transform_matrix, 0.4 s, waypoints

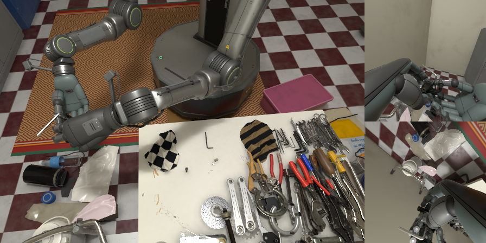R 773 17 245, 63 77 9, 6 7 -100, 16, tips 18 39 148, 25 73 149, 6 72 149, -15 70 145, -32 69 130. L 760 57 265, 12 -70 -71, -97 8 -25, 26, tips 17 -33 148, 29 -78 149, 8 -75 149, -12 -51 66, -26 -50 60. Camera 807 519 830, -40 -34 -85, -64 77 -1
right matrix: 0.775 0.058 0.629 0.773 -0.632 0.065 0.773 0.017 0.004 -0.996 0.087 0.245; gripper: 0.016; thumb: 0.018 0.039 0.148; index: 0.025 0.073 0.149; middle: 0.006 0.072 0.149; ring: -0.015 0.070 0.145; little: -0.032 0.069 0.130
left matrix: -0.230 -0.966 0.120 0.760 -0.713 0.084 -0.696 0.057 0.662 -0.246 -0.708 0.265; gripper: 0.026; thumb: 0.017 -0.033 0.148; index: 0.029 -0.078 0.149; middle: 0.008 -0.075 0.149; ring: -0.012 -0.051 0.066; little: -0.026 -0.050 0.060

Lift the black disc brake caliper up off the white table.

right matrix: 0.775 0.058 0.629 0.772 -0.632 0.065 0.772 0.018 0.004 -0.996 0.087 0.243; gripper: 0.015; index: 0.025 0.072 0.149; middle: 0.006 0.073 0.149; ring: -0.015 0.073 0.145; little: -0.032 0.076 0.130
left matrix: -0.231 -0.966 0.120 0.760 -0.713 0.083 -0.697 0.057 0.663 -0.247 -0.707 0.266; gripper: 0.011; thumb: 0.021 -0.062 0.138; index: 0.026 -0.062 0.144; middle: 0.007 -0.061 0.143
